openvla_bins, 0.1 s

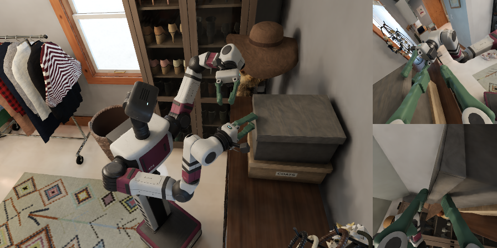R 227 -7 815, 81 -47 36, 10 70 71, 31. L 144 -88 861, -16 92 -37, -89 3 45, 25. Camera 2193, -9 -70 -71

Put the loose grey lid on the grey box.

128 128 128 128 128 128 55 128 128 128 128 128 128 64
